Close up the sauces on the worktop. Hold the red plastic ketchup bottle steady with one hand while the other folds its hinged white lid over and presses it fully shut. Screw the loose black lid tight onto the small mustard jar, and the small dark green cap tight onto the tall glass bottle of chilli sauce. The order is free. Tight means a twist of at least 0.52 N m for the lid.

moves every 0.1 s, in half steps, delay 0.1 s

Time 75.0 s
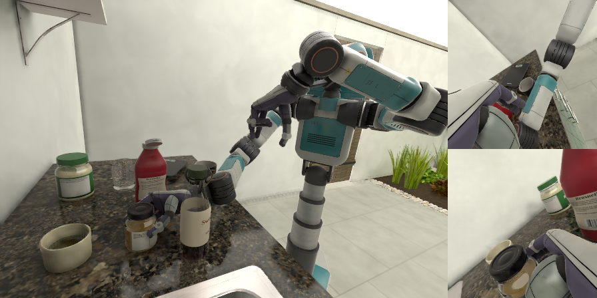C516 R461578352456534417412499547061t516507623i521584623m504583624r487583620l472575608e528558457 L534527383500600500568500427072t515496622i524409623m506409623r491469578l482468570e624503376

Rt500499500m500501500r500501500l500501500
Rt500499500i500501500r500501500l499504499
Rt500497499i500503500m500503500r500504500l500503499
Rt499495499i500506500m500506500r500507500l500506499
Rt499495498i500508499m500509499r500509500l501509498
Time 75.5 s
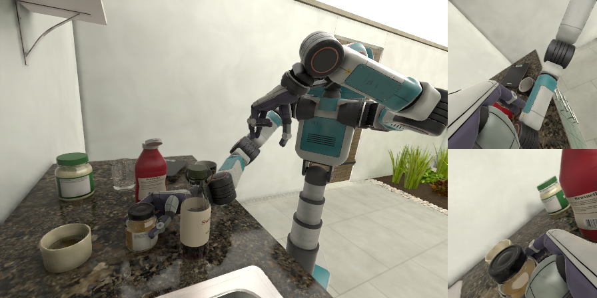C516 R461578352456534417412499547066t516505623i521586623m504585624r487585620l472579607e528559457 L534528383500600500568500427072t515496622i524409623m506409623r491469578l482468570e624503376

Rt500494499i500508498m500510499r500510500l500512496
Rt500493500i500509498m500510499r500511500l500514494
Rt500492501i501509498m500510500r500511499l500510496
Rt500494500i501507498m500508500r500506500l500508496
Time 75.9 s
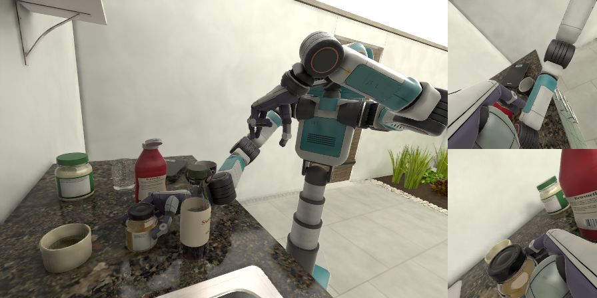C516 R461578352456534417412500547081t515498622i521594622m504595623r487595620l472590604e528559457 L534528383500600500568500427072t515496622i524409623m506409623r491469578l482468570e624503376

Rr500503500l500506497
Rr500502500
Rt500499500
R500498500
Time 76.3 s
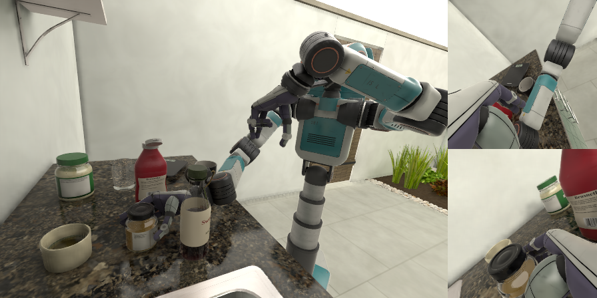C516 R461578352456534417412500547093t515492622i521602619m504604623r487604620l472600599e529559457 L534528383500600500568500427072t515496622i524409623m506409623r491469578l482468570e624503376

R498500501
hold
R499498503
hold
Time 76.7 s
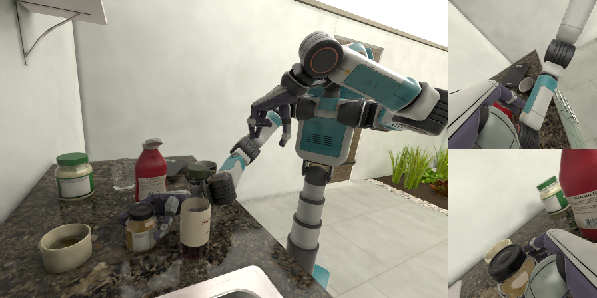C516 R461578352456534417412500547093t515491622i522602619m504604623r487605619l472601598e529559457 L534528383500600500568500427072t515496622i524409623m506409623r491469578l482468570e623503376

L503498501
R502498499 L503498503
hold
L501498504
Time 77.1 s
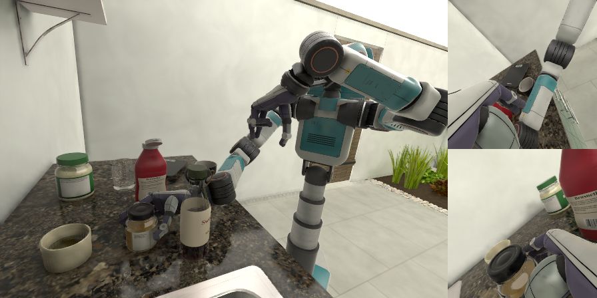C516 R461578352456534417412500547093t515491622i522602619m504604623r487605619l472601598e528559457 L534527383500600500568500427072t515496622i524409623m506409623r491469578l482468570e624503376

hold
hold
Lt503498501i500498500m500499500
Lt526485501i501487496m500491500r500499505l500499502
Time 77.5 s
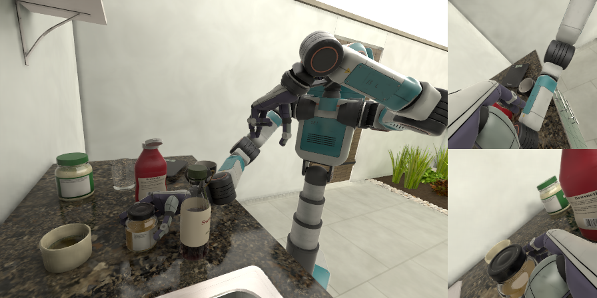C516 R461578352456534417412500547093t515491622i522602619m504604623r487605619l472601598e529559457 L534527383500600500568500427072t515496622i524409623m506409623r491469578l482468570e624503376

Lt550459491i502472489m500475497r497481528l498496512
Lt552436473i502460477m499457487r492434538l488468531
Lt525424457i502466476m498454477r492406518l478430522
Lt496436458i501481483m498467478r495416492l479424502
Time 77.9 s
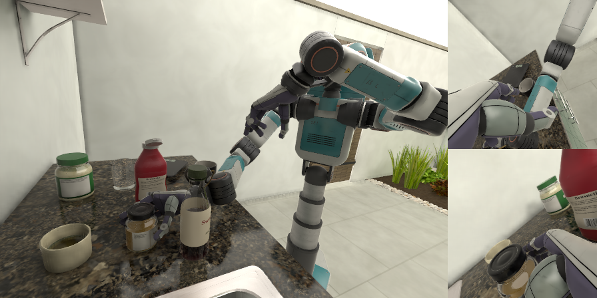C516 R461578352456534417412500547093t515491622i522602619m504604623r487605619l472601598e529559457 L534527383500600500568500427059t571449608i526375607m506375617r486431616l477452594e624503376

Lt484462474l486445483
Lt486483488i499498498m500499499r500484488l497480487
Lt493502504i494517515m499518514r500498497l500493493
Lt493519512i491548527m499560524r501532516l502510508
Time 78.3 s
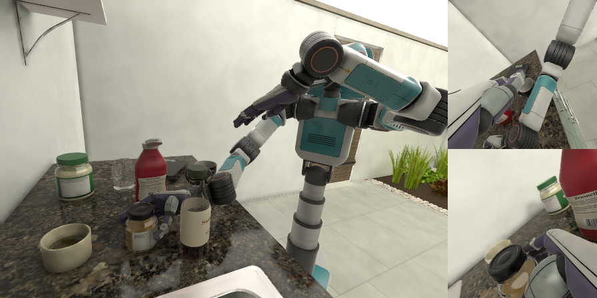C516 R461578352456534417412500547093t515491622i522602619m504604623r487605619l472601598e529559457 L534527383500600500568500427026t561399574i527363595m504352599r483365600l459385587e624503376

Lt484534514i492575523m500589505r505578510l509547516
Lt473543504i497567509m502586479r507591488l517575498
Lt472538495i500540499m503552470r507568468l517567481
L501498502t480525494i501516497l517537470
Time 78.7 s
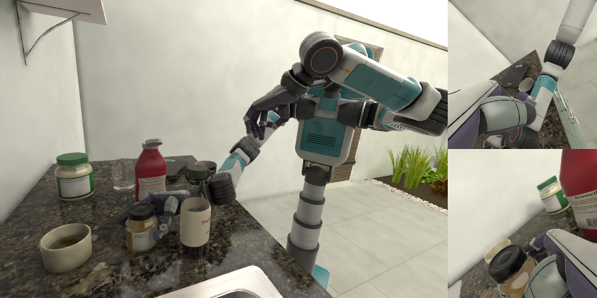C516 R461578352456534417412500547093t515491622i522602619m504604623r487605619l472601598e529559457 L534527383500600500568500427000t543428587i517432623m504440613r487436613l463431602e624503376

Lt488513495i500504499m501506492l508510483
R501500497 Lt495505498m500504492r501504492l503503493
R503498503 L504500499t497502499i500502499r500502493l501501496
R509496512 L504502499504498499500t499501499i500504499m500502495r500502494
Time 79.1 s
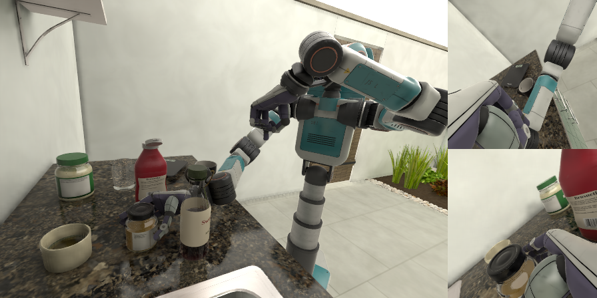C516 R461578352456534417412500547093t515491622i522602619m504604623r487605619l472601598e529559457 L534527383500600500568500427000t522454581i517447620m506461592r491467584l480467574e624503376

R514496527 L504508499508492499500
R521492541 L505514496512486498500
R528482554t500503500i500497501m500497500r500497500l500498501 L508518493516482498500
R534468564t500505500i500496501m500495500r500495500l500497502e476532570 L505520492523478498500
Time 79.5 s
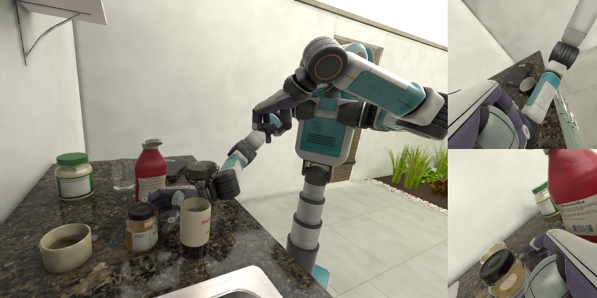C516 R465577359456535417412500547093t515491622i522602619m504604623r487605619l472601598e527564464 L535530382501600507573504432000t522455580i518450619m506463588r491469578l480468571e625505375

R540454569502504499500t500505500e476524564 L502522489526476497500
R547440566503508497500t500504501m500499500r500497500l500498501e485516546 L495518485526474495500
R551430560503510497500t500501500i500503499m500499500r500499500l500501500e491510529 L488514483524474496500
R553422558503510497500i500501500m500499500l500499501e493502517 L479508482525474497500
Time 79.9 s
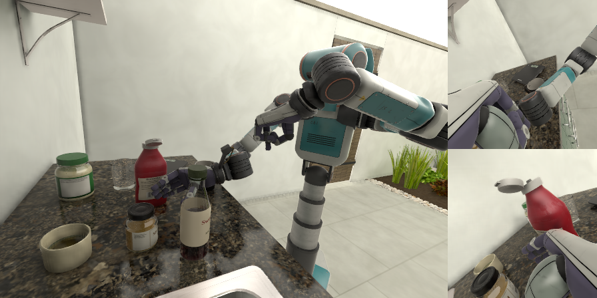C516 R474566373453536420414500550088t515496623i521599620m504600623r487600620l472598600e523570477 L534534380501597526585513449000t522455580i518450619m506463588r491469578l480468571e628511373

R553424558505510496500e496498508 L474510482526472495500
R553422558505512496500e497494499 L474508482526472495500
R553422558505512496500t500501500i500501500e497492491 L476508481525474497500
R553422558505512496500t500509501i500497501m500497500 L474506482525474497500
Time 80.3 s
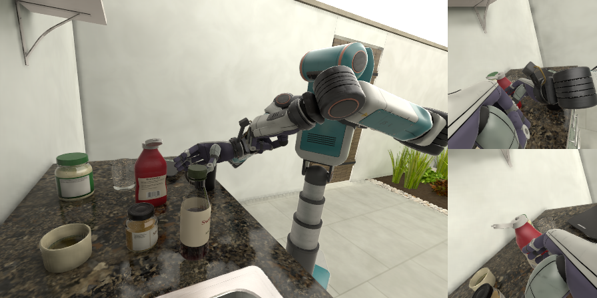C516 R484552385449540424417501556088t515496622i521600620m504599623r487600620l472597601e521569479 L529536377498591542593517467000t522455580i518450619m506463588r491469578l480468571e626514374

R546428564505514496500t500500499i500499500m500499500e514500474 L475506484524474496500
R532436571507516495500t500498500i500498501e536516470 L475506484524474496500
R503468567509518495500m500501500e564538471 L474510482525472497500
R461516552508520493500t500498500m500501500e567548491 L474508482525472497500
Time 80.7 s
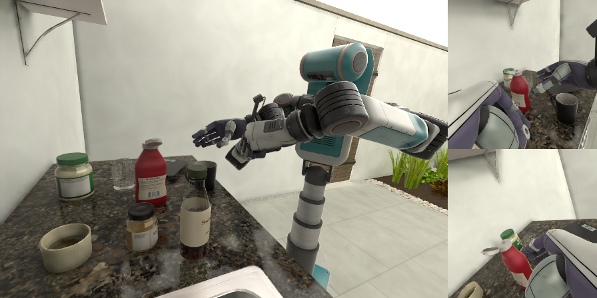C516 R494536401442545432424501565085t515497622i521598621m504598623r487600620l472597601e525570474 L523537373489580559598519493000t522455580i518450619m506463588r491469578l480468571e624518376

R433554537507518495500e538540518 L475508484526474495500
R422568524505516496500e517528530 L473508484526474495500
R425566516503512497500e516522522 L475510484525474497500
R440556511504510499500e514516516 L479506482525474497500
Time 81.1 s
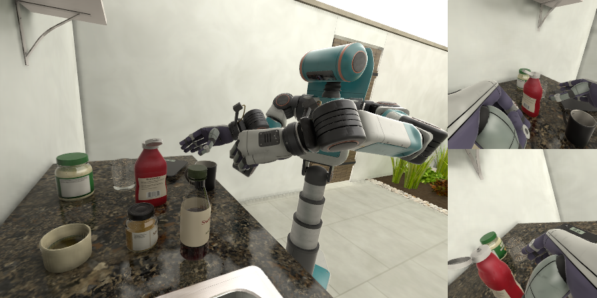C516 R479547409437551442433501574087t515497622i521598621m504598623r487600620l472597601e534578476 L517539370479568570598514516000t522455580i518450619m506463588r491469578l480468571e622521377

R456544507504508499500 L479508482524472496500
R470530505 L476508485524472496500
R484516502 L478508487524476496500
R494506502500502500500 L483506487520480497500
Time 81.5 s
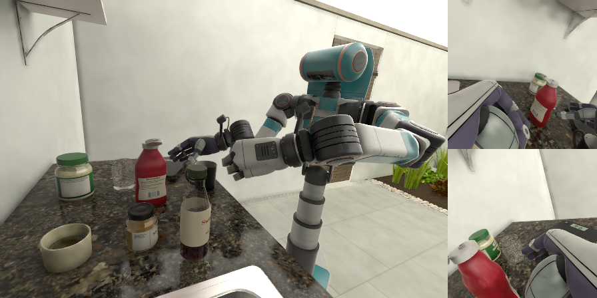C516 R470556410435553446436500577087t515496622i521598621m504598623r487600620l472597601e535581479 L511540366466555576593506537000t522455580i518450619m506463588r491469578l480468571e622524377

L486504490515482499500
L492504495510488498500
L497500497506494500500
hold
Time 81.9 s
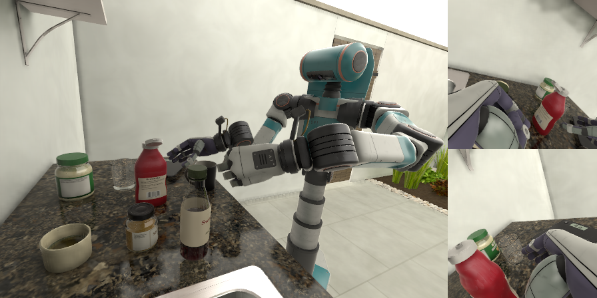C516 R470556410434553446437500577087t515496622i521598621m504598623r487600620l472597601e535581480 L508541364458548577588500547000t522455580i518450619m506463588r491469578l480468571e621526377

hold
hold
hold
hold
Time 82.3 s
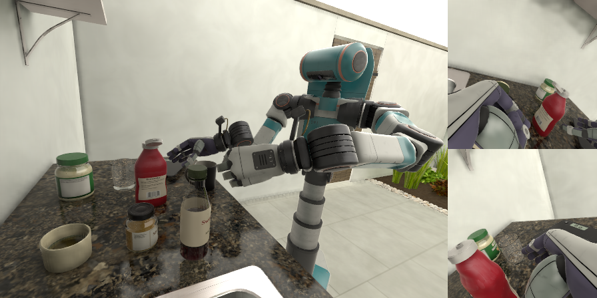C516 R469556410434553446436500577087t515496622i521598621m504598623r487600620l472597601e535581480 L508541364458547577588500548000t522455580i518450619m506463588r491469578l480468571e621526377

R501496504
R499496504 L499498504
R500498500 L500500500
hold
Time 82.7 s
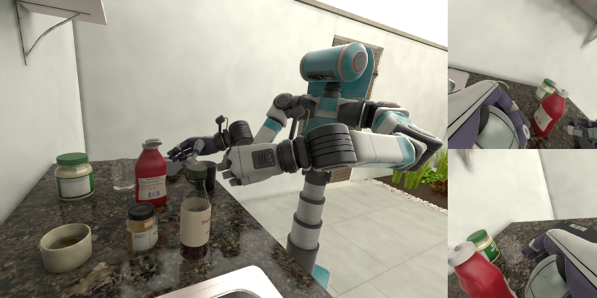C516 R469556411434553446437500577087t515496622i521598621m504598623r487600620l472597601e535581480 L508541365458547577588501548000t522455580i518450619m506463588r491469578l480468571e621526377

hold
R500500500 L500500500
R497502497
R491504493
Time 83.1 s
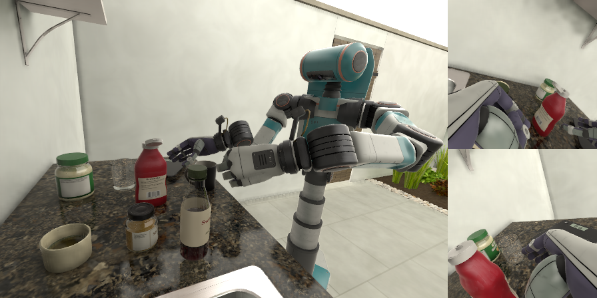C516 R469556410434553446436500577087t515496622i521598621m504598623r487600620l472597601e535581480 L508541364458547577588500548000t522455580i518450619m506463588r491469578l480468571e621526377

R483508487 L499498503
R470514475
R461518467
R459516464
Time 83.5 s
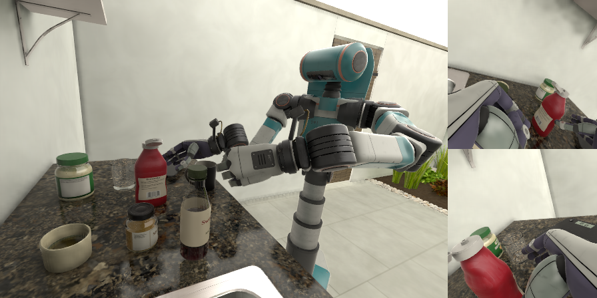C516 R465558407434553446437500577087t515496622i521598621m504598623r487600620l472597601e535579478 L508541365458547577588500548000t522455580i518450619m506463588r491469578l480468571e621526378

R462514467t500503500i500497501m500497500r500497500l500498501
R464508471t500505500i500495501m500495500r500495500l500496502e482478481 L503498501
R470504475
R476500481t500504500i500497501m500496500r500496500l500497501
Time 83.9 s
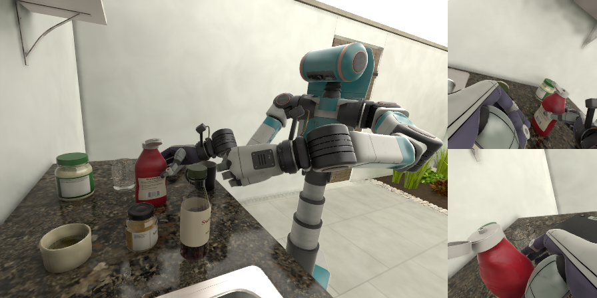C516 R456562399434553446437500577080t515500622i521594622m504595623r487596620l472595602e532575473 L508541364458547577588500548000t522455580i518450619m506463588r491469578l480468571e621526377

R487500488t500507500i500497501m500497500r500497500
R494498496t500502500i500499500m500498500
Rl500499501
Rl500498501 L501498502
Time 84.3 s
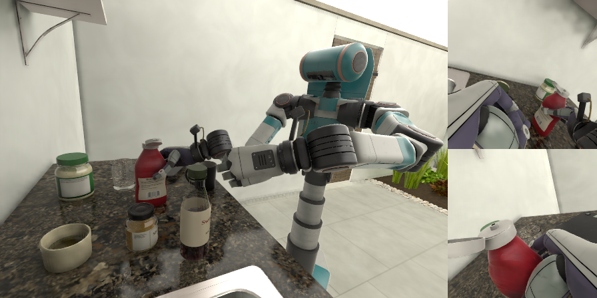C516 R453562396434553446436500577072t515505622i521591622m504592623r487593620l472592603e531572470 L508541364457547577588500548000t522455580i518450619m506463588r491469578l480468571e621526377

R501500502t500501500i500497501m500497500r500498500l500503499
R499500503t500504500i500495501m500495500r500496500l500501500 L498500501
Rt500505500m500495500r500496500l500498501
R501498502i500495500m500495500r500496500
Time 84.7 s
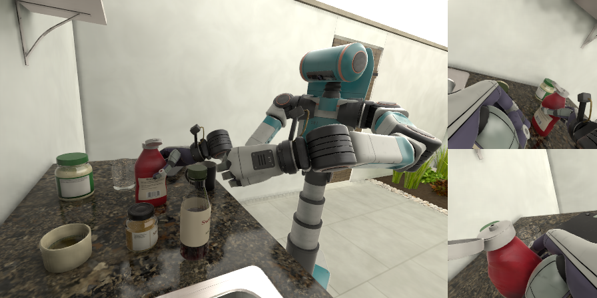C516 R453562397434553446437500577067t515506622i521588623m504588623r487590620l472593603e531572470 L508541365458547578588500548000t522455580i518450619m506463588r491469578l480468571e621526378

Rt500503500m500495500r500496500l500496501
Ri500497500m500495500r500496500l500496501
R502498499t500502500i500496500m500495500r500495500
Rt500502500i500495500m500495500r500495500l500501500
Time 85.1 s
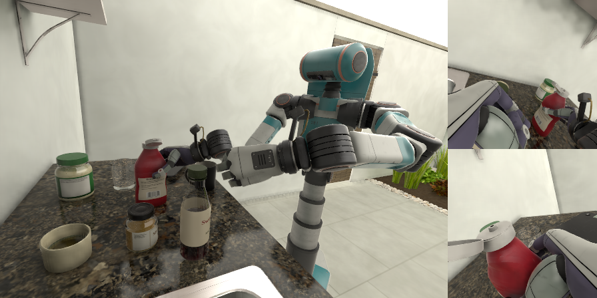C516 R453562397434553446437500577058t515510622i521583623m504582623r487585620l472588604e531572470 L508541364458547577588500548000t522455580i518450619m506463588r491469578l480468571e621526378

Rt500503500m500495500r500495500
Rt500504500i500501500m500499500r500495500l500501500
Rt500503500i500499500m500499500r500494500l500497501
Rt500511499i500494500m500497499l500493502
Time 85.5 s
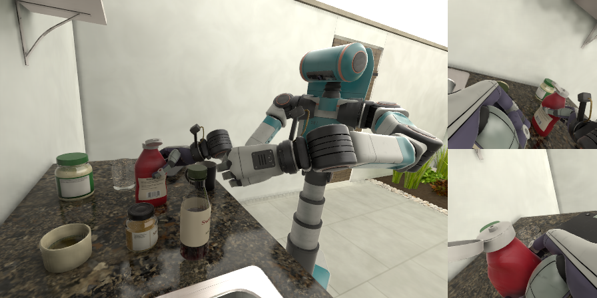C516 R453562396434553446437500577055t515511622i521582623m504580623r487579620l472589604e531572470 L508541364458547577588500548000t522455580i518450619m506463588r491469578l480468571e621526377

Rt501519497i499488500m500493499l500491502 L500498500
Rt501521496i499488499m500493498r500497499l500491502
Rt501522496i499487499m500492499r500496499l500493501
Ri500487499
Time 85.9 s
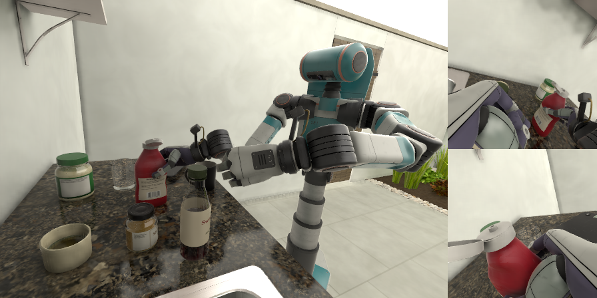C516 R453562396434553446436500577052t515513622i521580623m504579623r487577620l472580607e531572470 L508541364458547577588500548000t522455580i518450619m506463588r491469578l480468571e621526377

Rr500497500
Rt501522495
hold
hold
hold
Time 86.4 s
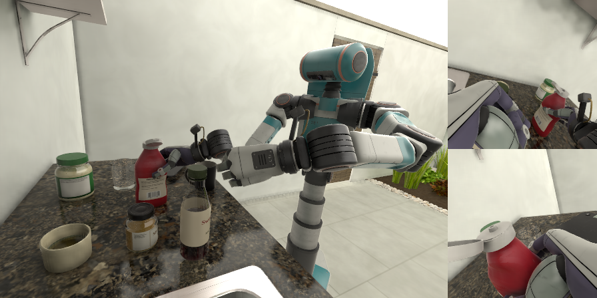C516 R453562396434553446436500577051t515513622i521580623m504579623r487577620l472576607e531572470 L508541364458547577588500548000t522455580i518450619m506463588r491469578l480468571e621526377

R501490502
R503478501
R519466493e490488497 L502500499
R542462487e488486496
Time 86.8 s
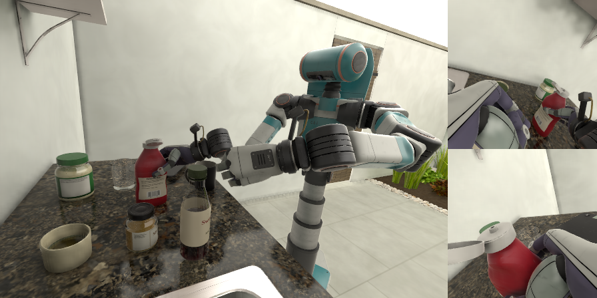C516 R453561397434553447437500577051t515513622i521580623m504579623r487577620l472576607e531572470 L507541365458547577588500548000t522455580i518450619m506463588r491469578l480468571e621526378

R570472483e507498491
R592488477e530512483
R604498475e541516479 L503498501
R606498475e544514475
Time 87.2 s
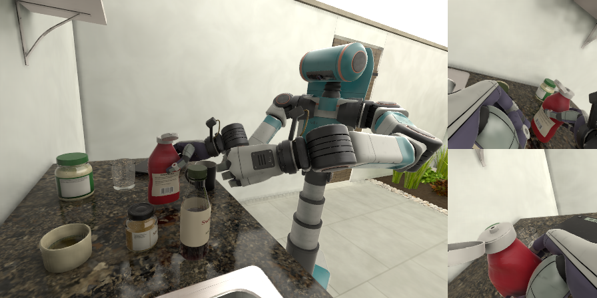C516 R464556393434553446436500577051t514513622i521580623m504579623r487577620l472576607e532572468 L507541364458547577588500548000t522455580i518450619m506463588r491469578l480468571e621526377

R602496476e546512475
R596500476t504521496m500491498r501496499e554512474
R576508481e549514482
R553518487
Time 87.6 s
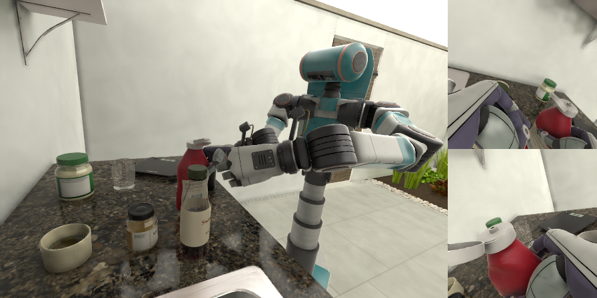C516 R486556388434553446437500577051t514513622i521580623m504579623r487577620l472576607e543575462 L508541364458547577588500548000t522455580i518450619m506463588r491469578l480468571e621526377

R526524495
R506520500
R501508502
hold
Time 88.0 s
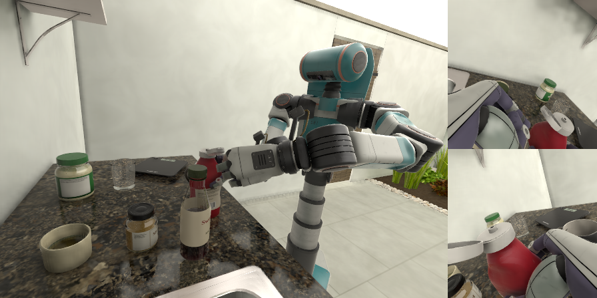C516 R495562385434553446437500577052t515513623i521580623m504579623r487577619l472576607e548577462 L508541364458547577588500548000t522455580i518450619m506463588r491469578l480468571e621526377

R503500501
hold
L499498503
R501500502499500498500 L496500508
L492500513
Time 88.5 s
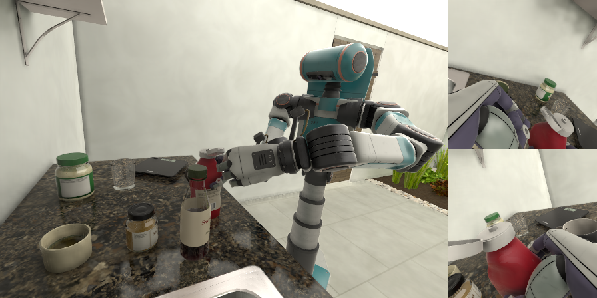C516 R495562385434553446436499577052t516513623i521580623m504579623r488576619l472576607e548577462 L508541365458547577588500548000t522455580i518450619m506463588r491469578l480468571e621526377

L485500524499500498500
Rt500522495m501493498r500498500 L481494535e496490501
L481480530
R499498503500500500500 L485466523497500499500
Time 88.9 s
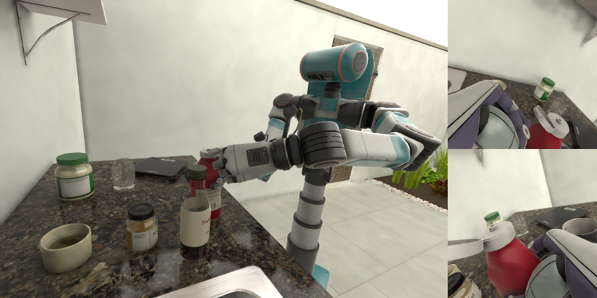C516 R496562385435553446436500577052t516513623i521580623m504579623r488576619l472576607e548577462 L506541368458547577588500548000t522455580i518450619m506463588r491469578l480468571e621526378

L485460523492500495500
L482460526487500492500
L478466533481500490500
R500500500 L476478539476500487500
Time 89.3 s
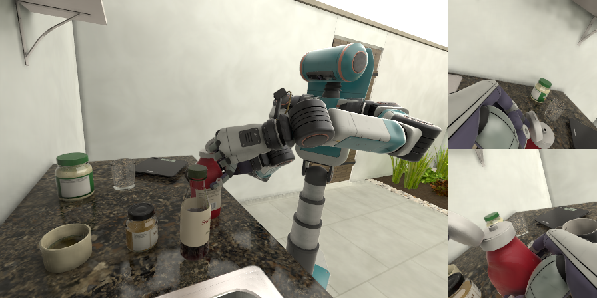C516 R496562385435553446436500577051t516513623i521580623m504579623r488576619l472576607e548577462 L501533374460553575588500548000t522455580i518450619m506463588r491469578l480468571e619519378

L476490539474500486500
L476500539474500486500
L478510533476500487500e478458516
L482516528481500490500e482468515
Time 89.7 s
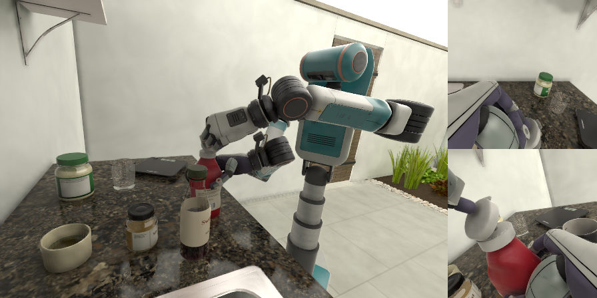C516 R495562385435553446436500577051t516513623i521580623m505579623r488577619l472576607e548577462 L496532382466570563588500548000t522455580i518450619m506463588r491469578l480468571e614509380

L488516519484500491500e483484512
L492516513487500492500e484490510
L496516508e495496504
L498516505497500499500
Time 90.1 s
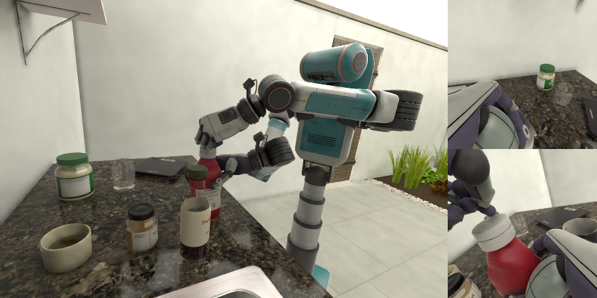C516 R496562385435553446436500577051t516513623i521580623m505579623r488577619l472576607e548578462 L493535386471578555588500548000t522455580i518451619m506463588r491469578l480468571e610504383

L499522503
L501526502i500498501
L501526504i499496501
Rt498521495
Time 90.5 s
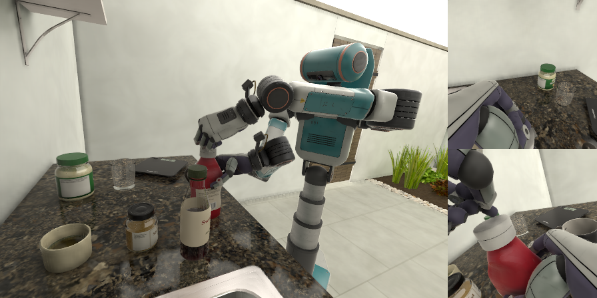C516 R496562385435553446436500577051t516513623i521580623m505579623r488576619l472576607e548578462 L493536386470580553588501548000t522455580i518453618m506463588r491469578l480468571e610504383

Li499495502
Li499494502
Li499493502
R498500501 L501516504
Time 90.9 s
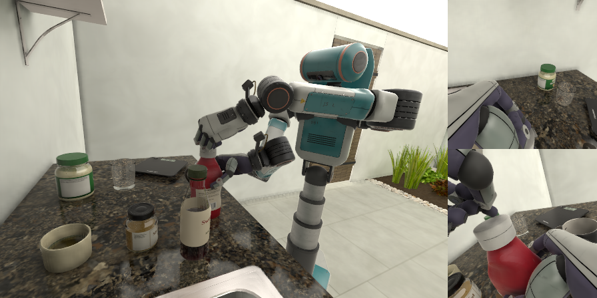C516 R496562385435553446436500577051t516513623i521580623m504579623r488576619l472576607e548578462 L493536386470579553588501548000t522455580i519454618m506463588r491469578l480468571e610504383

L501504502i498493502
L504478501
R500498500 L510448505
R501490502 L523418511i500501500
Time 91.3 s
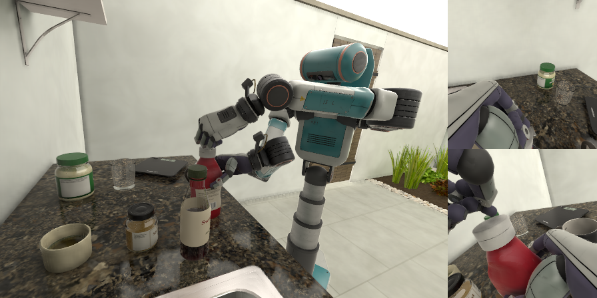C516 R496562385435553446436500577051t516513622i521580623m504579623r488576619l472576607e548578462 L493535387471580553588500548000t522455580i518449619m506463588r491469578l480468571e610503383

R496480501 L535406515i501503499e535440492
R479470506 L542404517
R459466515 L543406519i500502499
R432476523t504521496m500491499 L535418519i500502499
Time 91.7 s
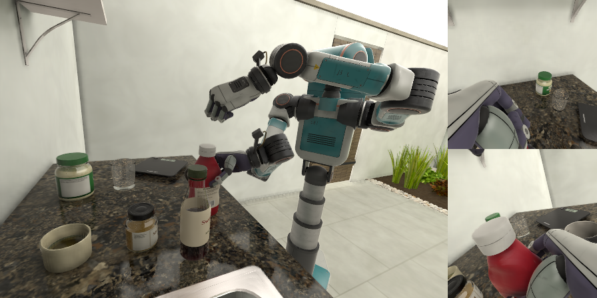C516 R494559385435553446436500577051t512514622i521580623m504580623r487578620l472576607e547576461 L500515389471580553588500548000t522455580i518449619m506463588r491469578l480468571e616492382

R410488526e452490521 L527432516i500503499
R400496530e448488527 L520452510
R400496530e452488526 L513470506
R404494528e457486522
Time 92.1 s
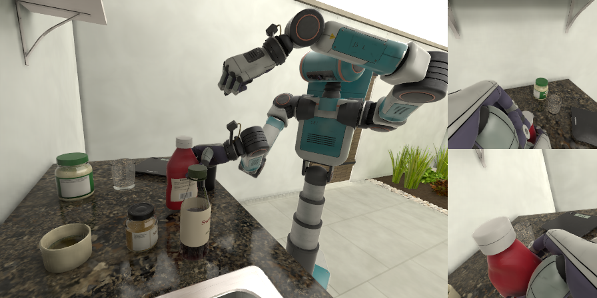C516 R475557390435553446436500577052t513513622i521580623m504579623r487578620l472576607e538574465 L506501392471580553588500548000t522455580i518452618m506463588r491469578l480468571e621484382

R410496526t505521495e461484521 L503496501i500499500
R431506521
R457516516 Li500500501
R482520509
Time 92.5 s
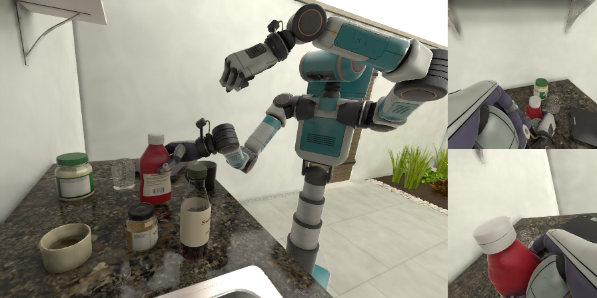C516 R457557395435553446436500577052t514513622i521580623m504579623r487578620l472576607e530571469 L506499392472580553588499548000t522455580i518452618m506463588r491469578l480468571e622483382

R493520505t503516497i500490500m500494499l500499500
R499512503t501506500i500497500m500498500r500499500l500500501 Li500498501
Rt499500500i500500499m500501500r500501500
Rt499499500i500501500l500501500
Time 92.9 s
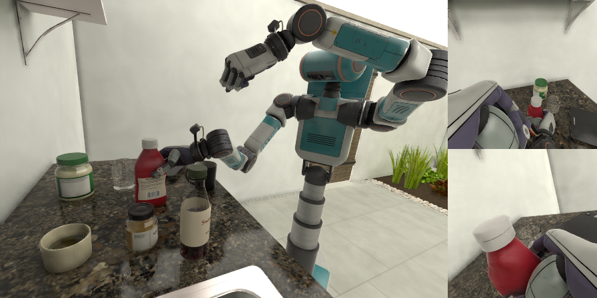C516 R453562396435553446436500577052t516513623i521581623m504579623r487577620l472575607e529572471 L506499392472580553588500548000t522455580i518451619m506463588r491469578l480468571e622483382

Rm500501500r500502500l500502500
Rt499499500i500501501m500501500r500502500l500502499
Rt499497500i500503500m500503500r500504500l500504499
Rt499494499i500506500m500508500r500509500l500507499
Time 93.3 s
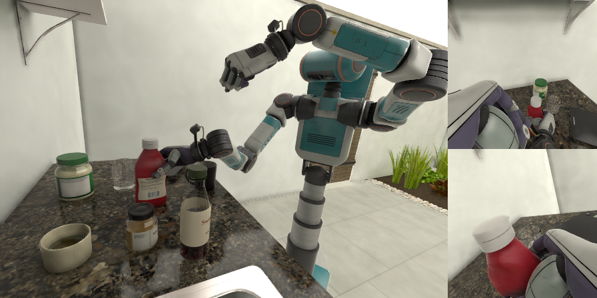C516 R453562397435553446436500577056t515511623i521582623m504581623r487579620l472577607e529572471 L506499392472580553588500548000t522455580i518450619m506463588r491469578l480468571e621483382

Rt500492499i500509499m500510500r500512500l500511497
Rt501492499i500511498m500511499r500513500l501509497
Rt501491500i500512498m500511500r500510500l500511496
Rm500508500r500508500l500508497
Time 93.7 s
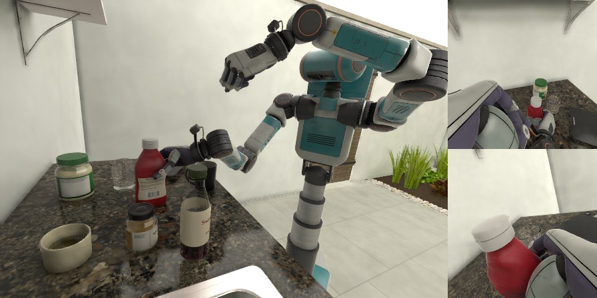C516 R453562397435553446436500577074t515503622i521591622m504591623r487591620l473587605e529572471 L506499392472580553588500548000t522455580i518450619m506463588r491469578l480468571e621483382

Rt500496500i500504499l499508497
Ri499500500
Ri500499500
R503498501 L505498502
